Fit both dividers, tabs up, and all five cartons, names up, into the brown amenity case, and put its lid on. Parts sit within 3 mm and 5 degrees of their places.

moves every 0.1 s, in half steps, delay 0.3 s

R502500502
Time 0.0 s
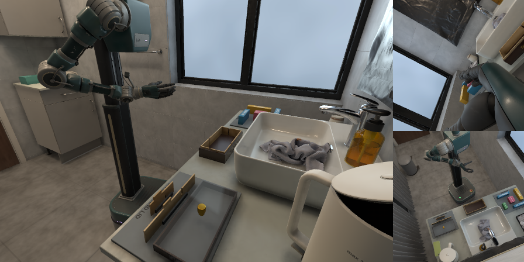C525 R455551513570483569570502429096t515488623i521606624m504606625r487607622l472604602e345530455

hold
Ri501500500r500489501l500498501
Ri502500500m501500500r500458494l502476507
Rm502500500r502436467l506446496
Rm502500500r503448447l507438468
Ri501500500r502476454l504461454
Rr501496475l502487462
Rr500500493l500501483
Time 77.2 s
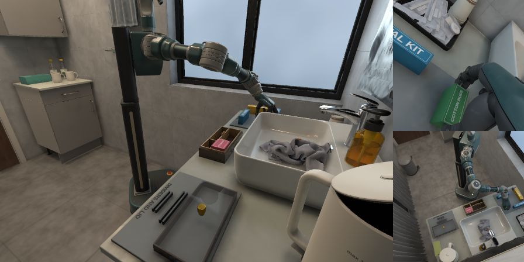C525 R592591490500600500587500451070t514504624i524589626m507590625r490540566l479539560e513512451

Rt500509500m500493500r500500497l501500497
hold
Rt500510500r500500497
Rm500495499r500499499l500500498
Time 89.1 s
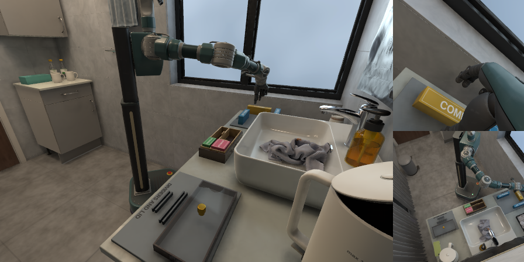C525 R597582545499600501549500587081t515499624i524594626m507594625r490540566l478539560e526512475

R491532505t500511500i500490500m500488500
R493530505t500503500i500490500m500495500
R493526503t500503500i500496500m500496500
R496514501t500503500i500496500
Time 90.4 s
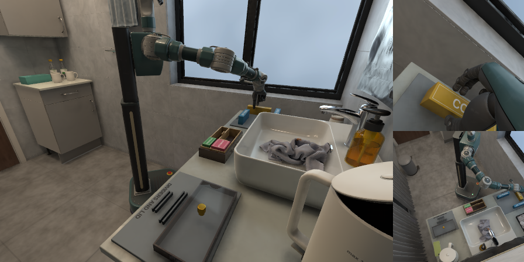C525 R596591546500600500549500587042t515517624i524574626m507575625r490540566l479539559e526517476

Rt500502500i500496500m500495500
Rt500501500i500499499m500495500
Rt500505499i499496499m500499500r500500499
Rt501510498i499494499m499498499r500500497l500501498
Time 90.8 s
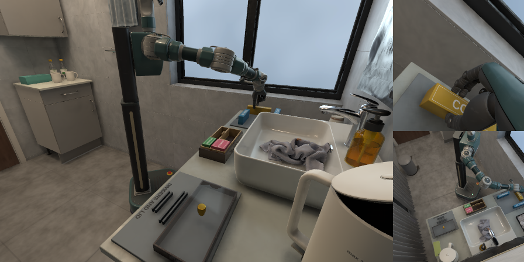C525 R596591546500600500549500587032t515521625i524567626m507569625r490540566l479539560e526517476

Rt501513497i499493498m499497498l501500497
Rr500500497l501501497
Rt501512498i499492498m500495498r500500497l501501497
Rr500500497
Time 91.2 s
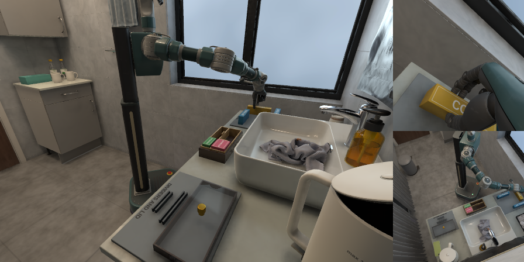C525 R596591546500600500549500587030t515522625i524566626m506567625r490540565l478539559e526517476

Rr500500497l500500498
Rr500499499l500500498
Ri500495499r500498499
hold
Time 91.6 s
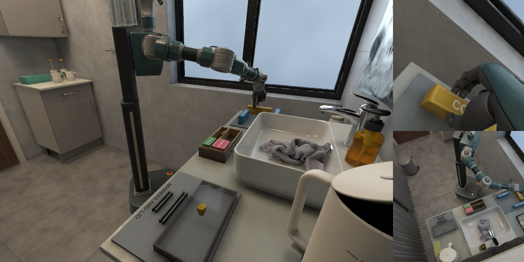C525 R596591546500600500549500587029t515522625i524566626m506567625r490540561l479540555e526517476

Rr500499499
Rr500499499
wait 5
R498480500e504484503
R496456497500502500500e501470492
R490432488500508500500
R478422474498514500500
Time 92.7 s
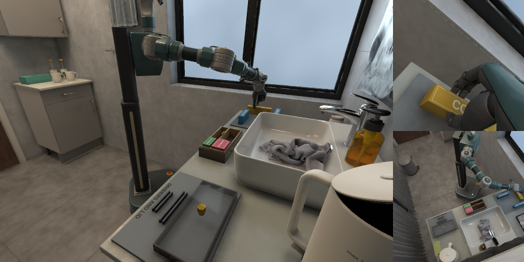C525 R596591546499600500549500587029t515522625i524566626m506567625r490538559l479540554e526517476

R461430448498524500500
R446454425498536500500
R436478412498544500500
R434492411500546500500e444468417
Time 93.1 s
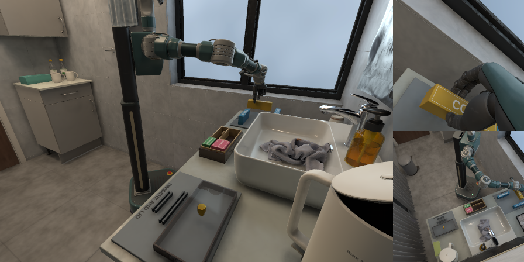C525 R594579543500600500554500584029t515522625i524566626m506567625r490538559l479540554e524507470

R432498411500546500500e439482422
R434498413500546500500e433500423
R434498411498546502500
R435498409498546502500
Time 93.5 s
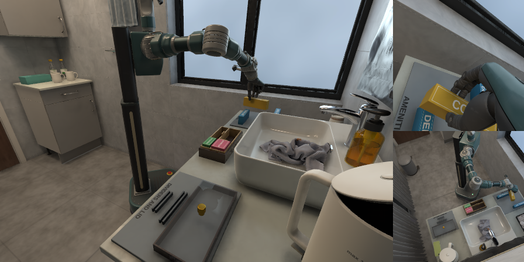C525 R583573528500600500573500568029t515522625i524566626m506567625r490538559l479540554e513497450

R435498409498546500500
R435498409498546500500
R435500409500546502500
R435500409500546502500
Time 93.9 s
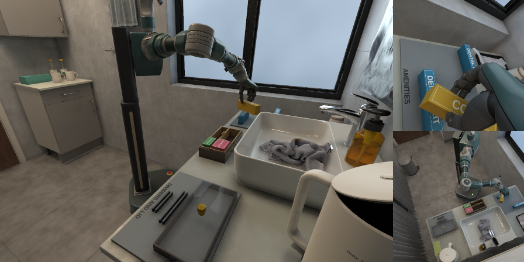C525 R567573506500600500594500535029t515522625i524566626m506567625r490538559l479540554e497499434

R433500409498546502500
R433498409498546502500
R435498409498546502500
R437500410498544502500
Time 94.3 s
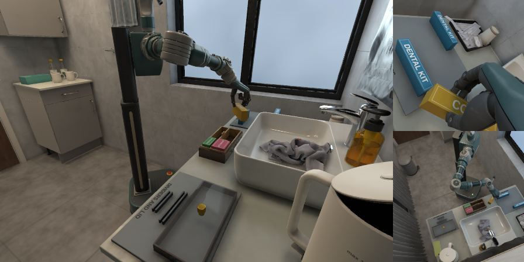C525 R552573486500600501600500501029t515522625i524566626m506567625r490538559l479540554e477505422

R442504416498542502500e410524491
R446510427500536502500
R463516452500526500500
R478520472498514500500
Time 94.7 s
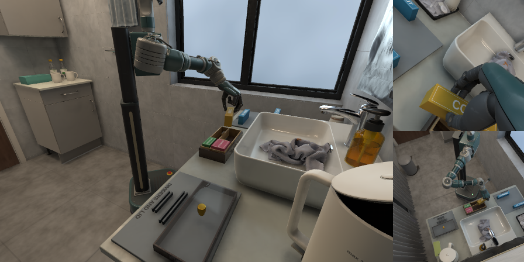C525 R538573466500600500595500468029t515522625i524566626m506567625r490538559l479540554e456510417

R492512489498506502500
hold
hold
hold
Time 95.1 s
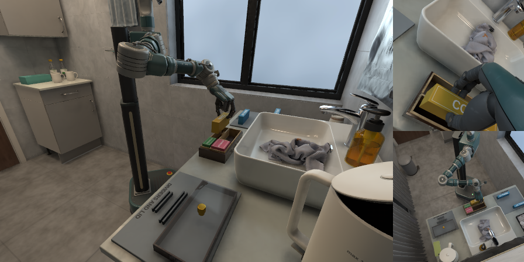C525 R529576455500600501586501449029t515522625i524566626m506567625r490538559l479540554e444513417

hold
hold
R500500502
hold
R500500502
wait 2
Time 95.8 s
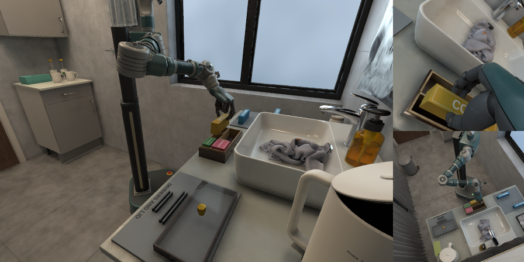C525 R529576454499600500586501448029t515522625i524566626m506567625r490538559l479540554e444513417

R499502504500500498500
R497506506502500498500
R495508507503500496500
R495508507503500496500
R495508505
R495510505502500498500
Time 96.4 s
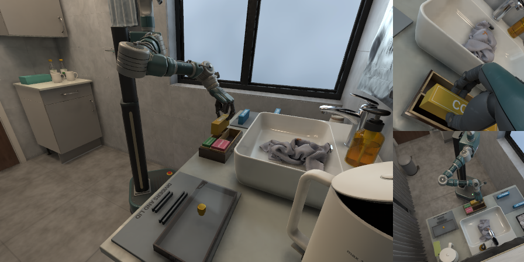C525 R529577455499600501586501449029t515522625i524566626m506567625r490538559l479540554e444513417

R497510504
R498510502
R500510500
R500510502
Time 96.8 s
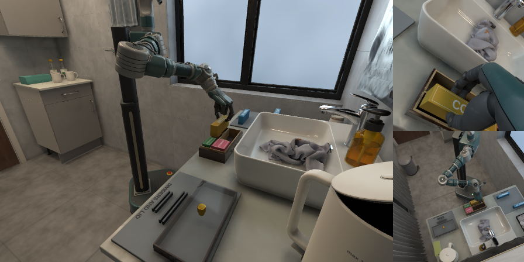C525 R529579455501600502586500449029t515522625i524566626m506567625r490538559l479540554e443513417

R500510502
R500510502
R500506502
hold
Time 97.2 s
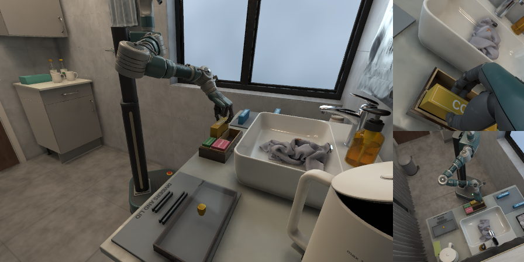C525 R529582455502600503586500448029t515522625i524566626m506567625r490538559l479540554e444513417

R498500502
hold
hold
R500508502e506492499
R498520502e514482498
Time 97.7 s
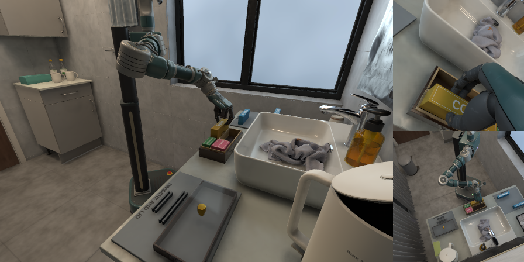C525 R529583455502600503586500448029t515522625i524566626m506567625r490538559l479540554e444512417

R498528502e522478499
R500530502e526480500
R500526502e524488502
R497518504
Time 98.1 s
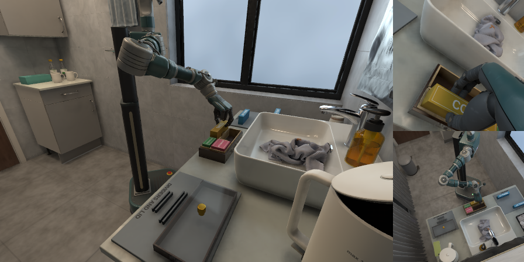C525 R529586455502600503586500448029t515522625i524566626m506567625r490538559l479540554e446510416

R498510502
hold
hold
R500496502t501511498
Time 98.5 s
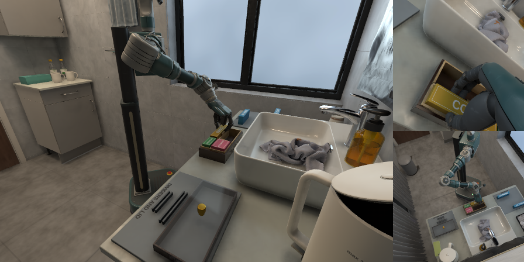C525 R529591455502600503586500448029t515522625i524566626m506567625r490538559l479540554e451508416

Rt500505499i500498499m500498499
Rt500499500i500501500m500501500
R498496502i500501500m500501500
Rt500498500i500502500m500502500
R500494502t500498500i500502500m500502500
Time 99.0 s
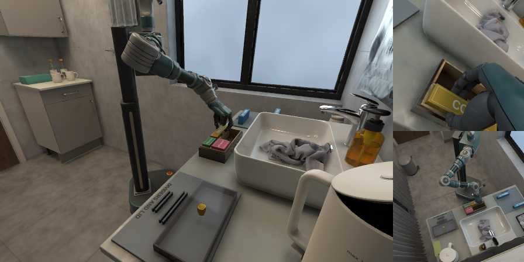C525 R529591455502600503586500448029t515522625i524566626m506567625r490538559l479540554e451508416

R501480504t500496500i500504500m500504500
R505460507499500496500t500495500i500508500m500506500r500500502l500500502
R519444519492500487500t500498500i499507500r500501505
R535436534487500478500
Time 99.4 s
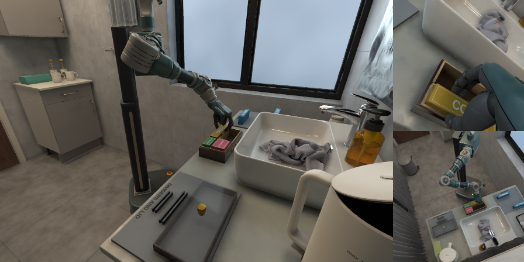C525 R529591455502600503586500448034t515520625i525569626m506569625r490538559l479540554e451508416

R557448549481500465500t500501500l500500502
R574466562476500456500i500500499m500501500r500501501
R581484569475500452500r500501501l500500502
R582496571475500450500t500501500r500501501l500500502
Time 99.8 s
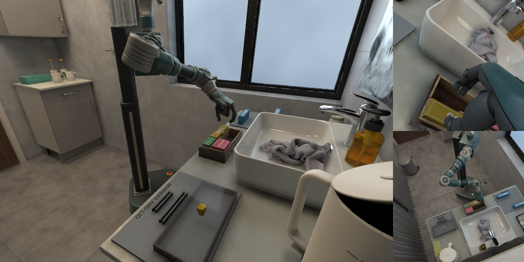C525 R533580459511599497585489449044t515516625i524576626m506575625r490538563l478540555e453507417

R580504571473500449500r500501501e650530579
R580506571475498452500r500501501e630544592
R578506570478498460500l501499501e607540593
R581502569482500469500l501499501
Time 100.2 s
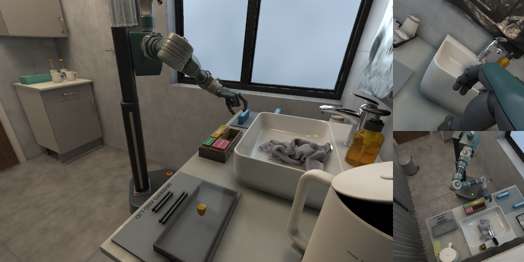C525 R552575471544588479575452454044t515517625i524576625m506576625r490539565l478540558e484507425

R585500567495500491500
R590496564506500511500e543500553
R590494560516500531500e536478544
R592494560521500546500e531472539
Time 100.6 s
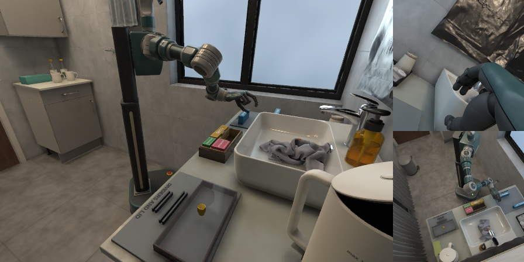C525 R569575483566568467558427465043t515518625i524576625m506576625r490540566l479540559e508516445

R592492560525498550500e530472543
R592494560525498552500e532476553
R590496558525498550500e536484568
R587502555523498548500e536496582
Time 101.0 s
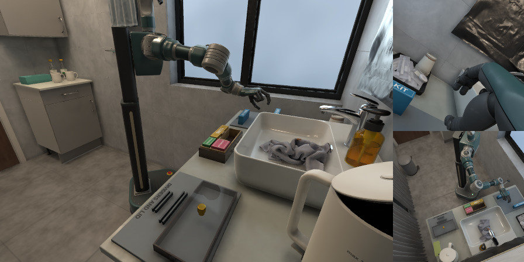C525 R592575498553581473569441458043t515518625i524576625m506576625r490540566l479539559e517514456

R575510550520498541500e533506592
R562516544517498535500
R540522528513498522500
R520526515508498511500
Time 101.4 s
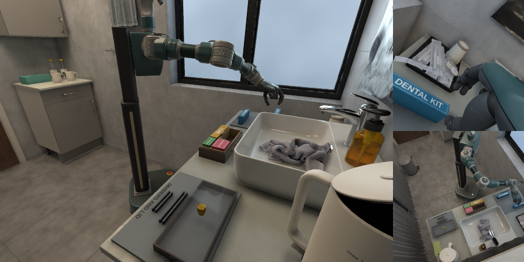C525 R611576511519598490584478451043t515518625i524576625m506576625r490540566l479539559e525511472

R506518503503498505500
R500506500
hold
hold
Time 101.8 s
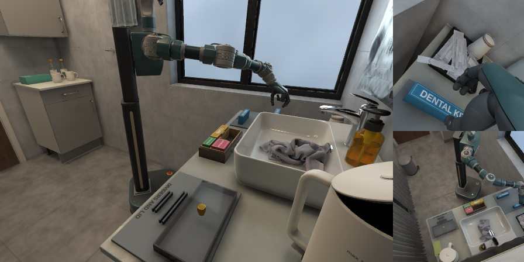C525 R621581518501600500587499451043t515518625i524576625m506576625r490540566l479539559e529514488

hold
R496498501
R496502501t500501500
R496512501t501506499i500498500m500498499
R497524504t500502500i500500501m500499500
R497530504t500502499
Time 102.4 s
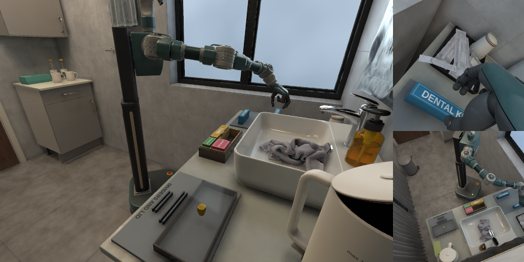C525 R621582518500600500587500451043t515518625i524576625m506576625r490540566l479539559e529515488

R495530503t500505499i500498500m500497500r500500499l500500499
R496524501t500499500m500499500r500500501l500500501
R496516501
Rr500500501l500500501
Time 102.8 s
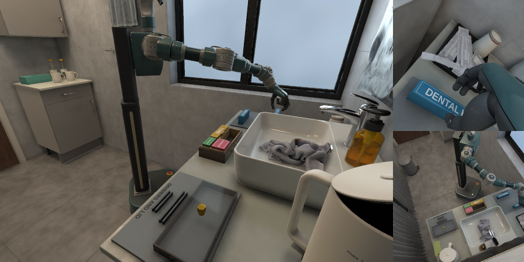C525 R621586519500600500587500451039t515521624i524576626m506575625r490540566l479539559e529518490

R496500499500502500500
hold
hold
hold
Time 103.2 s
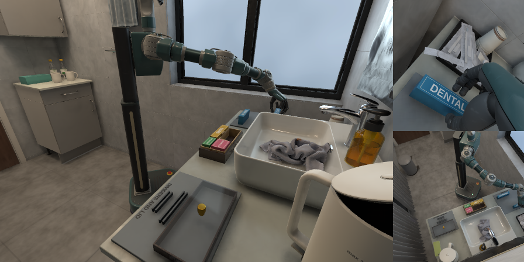C525 R621591519500600500587500451038t515521624i524573625m506574625r490540567l479539560e528520491

hold
R496496501
R494496501
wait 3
Rt500504500i500496500m500496500
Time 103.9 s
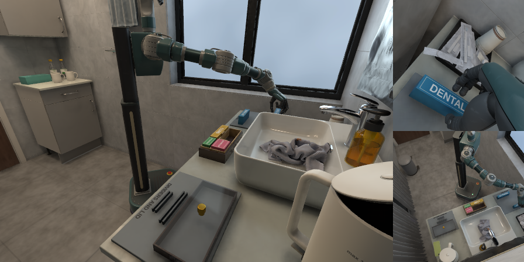C525 R621591519500600500587500451039t515520624i524573625m506574625r490540567l479539560e528520491

Rt500505500
Ri500495500m500496500
Rt500504500i500495500m500496500
Rt500504500m500496500
Ri500495500m500496500
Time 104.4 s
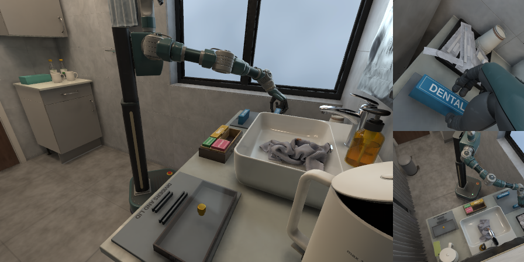C525 R621591518500600500587500451033t515523624i524571625m506571625r490540567l479539560e528520491

Rt500499500i499500500m500496500
Rt500502500i500499500m500499500r500500499
Rt501507498i499497499m500498499r500500498l500500498
Rt501512497i500495498m500498498r500500497
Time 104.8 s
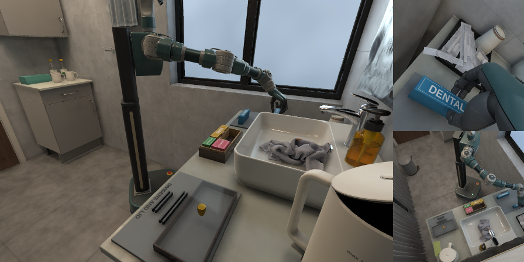C525 R621591518500600500587500451026t515526624i524566625m506567625r490540567l479539560e528520491

Ri499495499m500497499r500500497l501500497
Ri499494499m500495499r500500497
Rr500500497l501501497
Rr500500497
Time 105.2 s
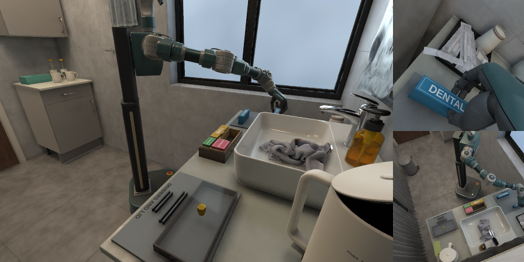C525 R621591518500600500587500451024t515527624i524566625m507567625r490540565l479539559e528520491

Rr500500497l500500498
Rr499498499l500500498
hold
Rr500498499
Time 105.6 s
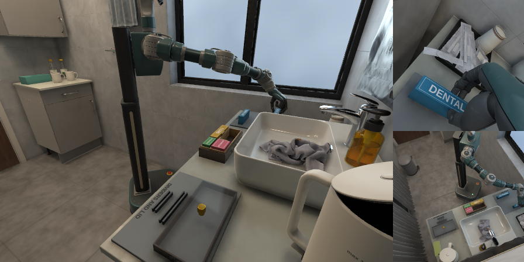C525 R621591518500600500587500451023t515527624i523566626m507566625r491540560l479540555e528520491

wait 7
R496480501
R498458500
R498430500e505462491
R494412499
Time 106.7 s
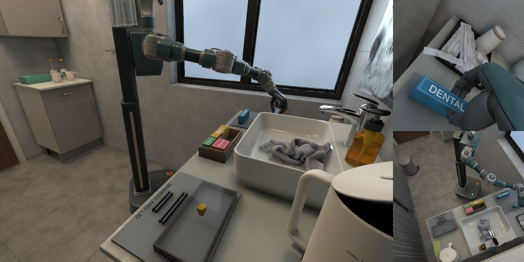C525 R621591518500600500587500451023t515527624i523566626m507566625r490538559l479540553e528520491

R487398492
R478398483
R465406466
R449422452
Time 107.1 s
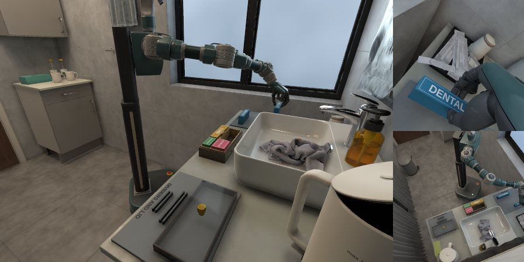C525 R621578518500600500587500451023t515527624i523566626m507566625r490538559l479540553e529512487

R434446440498500500500e465464410
R423466432
R420484427
R420494425
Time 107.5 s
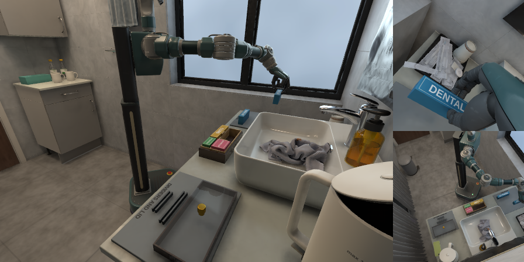C525 R613558511500600500587500451023t515527624i523566626m507566625r490538559l479540553e525503472

R420500425
R420500425e435504422
R418498427498500502500e426498424
R418498427
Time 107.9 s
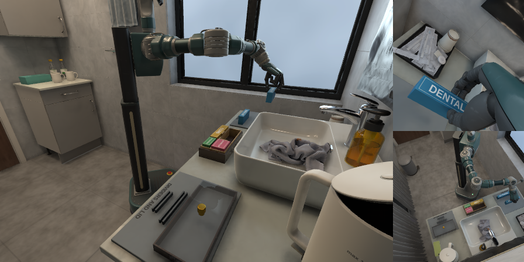C525 R597554496501600500587499451023t515527624i523566626m507566625r490538559l479540553e514500451

R420500427
R422498426
R420498425
R420498427
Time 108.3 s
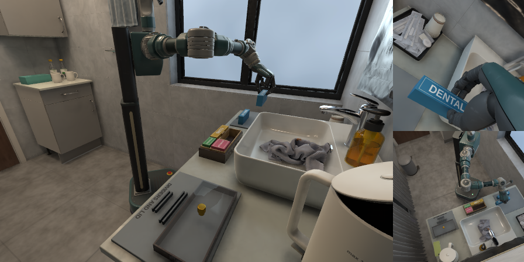C525 R579554480501600499587499451023t515527624i523566626m507566625r490538559l479540553e498501435

R422500428498502502500
R424504428
R427516433
R432530439
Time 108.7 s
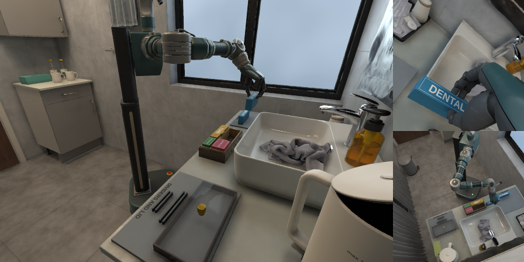C525 R562554463501600499587499451023t515527624i523566626m507566625r490538559l479540553e477504422

R443544451
R457556461e440508497
R471564475e462508498
R482566485
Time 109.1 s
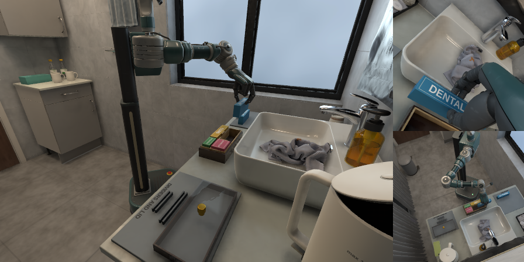C525 R546558449500600498587499450023t515527624i523566626m507566625r490538559l479540553e455506417

R491554495
R496538499
R498520502
hold
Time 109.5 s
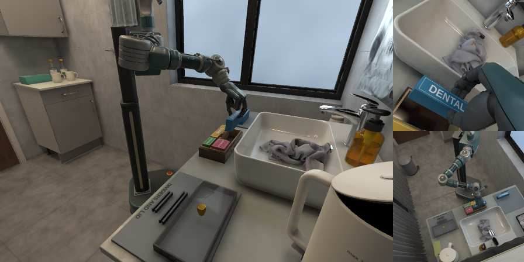C525 R539571442500600498587499450023t515527624i523566626m507566625r490538559l479540553e446507416

hold
hold
hold
hold
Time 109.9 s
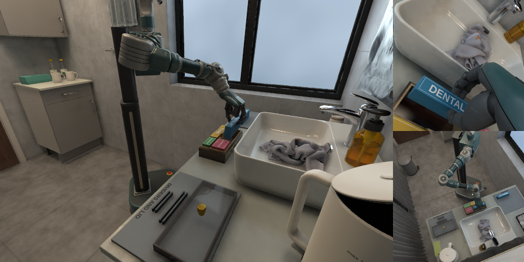C525 R539577442500600498586499450023t515527624i523566626m507566625r490538559l479540553e447507416

R502498502
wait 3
R497502504500500498500
R499506504501500496500
R499510504501500496500
R499510504
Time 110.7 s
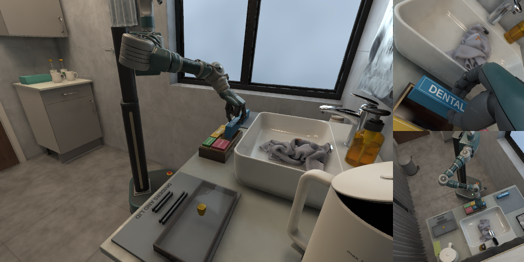C525 R539577442500600498586499450023t515527624i523566626m507566625r490538559l479540553e448507416

R500510502500500498500
R498510502
R496510501
R498508502
